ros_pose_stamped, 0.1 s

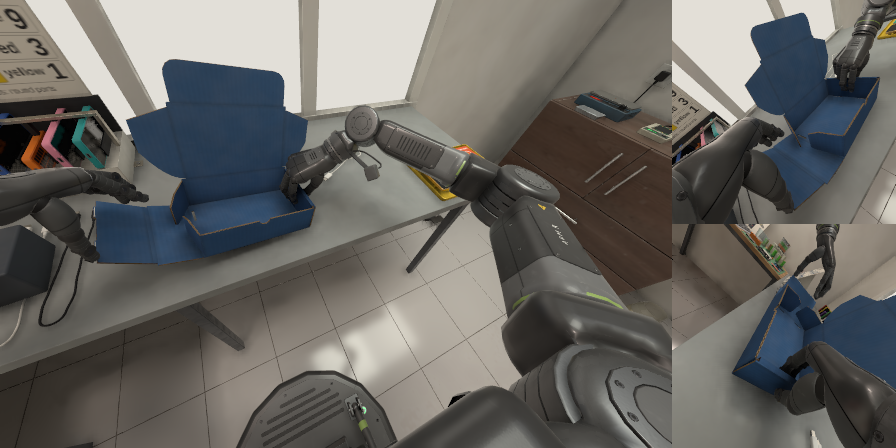R 565 -138 41, 14 22 -97, -2 98 22, 3, tips 13 37 124, 23 54 125, 7 56 124, -10 43 56, -22 42 51. L 496 162 143, 4 -20 -98, -91 40 -12, 92, tips -2 3 121, 21 -103 125, 2 -106 126, -10 -99 123, -28 -103 103. Base. Head -24 40. Camera 184 -34 446, 53 -31 -79, -40 -91 10
right_pose: {position: {x: 0.5652, y: -0.1382, z: 0.0410}, orientation: {x: -0.003, y: 0.991, z: 0.110, w: 0.072}}
right_gripper: {position: 0.0034}
right_thumb: {thumb_x: 0.0131, thumb_y: 0.0367, thumb_z: 0.1239}
right_index: {index_x: 0.0231, index_y: 0.0540, index_z: 0.1251}
right_middle: {middle_x: 0.0067, middle_y: 0.0562, middle_z: 0.1243}
right_ring: {ring_x: -0.0103, ring_y: 0.0426, ring_z: 0.0556}
right_little: {little_x: -0.0219, little_y: 0.0417, little_z: 0.0506}
left_pose: {position: {x: 0.4957, y: 0.1616, z: 0.1429}, orientation: {x: 0.539, y: -0.836, z: 0.095, w: 0.036}}
left_gripper: {position: 0.0925}
left_thumb: {thumb_x: -0.0021, thumb_y: 0.0028, thumb_z: 0.1207}
left_index: {index_x: 0.0209, index_y: -0.1032, index_z: 0.1251}
left_middle: {middle_x: 0.0022, middle_y: -0.1061, middle_z: 0.1258}
left_ring: {ring_x: -0.0099, ring_y: -0.0994, ring_z: 0.1231}
left_little: {little_x: -0.0281, little_y: -0.1032, little_z: 0.1029}
base: {forward: 0.0000, left: 0.0000, turn_left: 0.000}
head: {pan: -0.420, tilt: 0.699}

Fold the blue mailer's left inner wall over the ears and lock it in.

right_pose: {position: {x: 0.5652, y: -0.1401, z: 0.0306}, orientation: {x: -0.003, y: 0.992, z: 0.106, w: 0.068}}
right_gripper: {position: 0.0000}
right_thumb: {thumb_x: 0.0183, thumb_y: 0.0622, thumb_z: 0.1131}
right_index: {index_x: 0.0206, index_y: 0.0413, index_z: 0.1199}
right_middle: {middle_x: 0.0055, middle_y: 0.0442, middle_z: 0.1191}
right_ring: {ring_x: -0.0106, ring_y: 0.0421, ring_z: 0.0560}
right_little: {little_x: -0.0215, little_y: 0.0417, little_z: 0.0507}
left_pose: {position: {x: 0.5001, y: 0.1917, z: 0.1489}, orientation: {x: 0.465, y: -0.876, z: 0.124, w: -0.009}}
left_thumb: {thumb_x: -0.0028, thumb_y: 0.0027, thumb_z: 0.1208}
left_index: {index_x: 0.0211, index_y: -0.1048, index_z: 0.1240}
left_middle: {middle_x: 0.0027, middle_y: -0.1054, middle_z: 0.1260}
left_ring: {ring_x: -0.0098, ring_y: -0.0996, ring_z: 0.1230}
left_little: {little_x: -0.0285, little_y: -0.1037, little_z: 0.1028}
base: {forward: 0.0000, left: -0.0001, turn_left: 0.000}
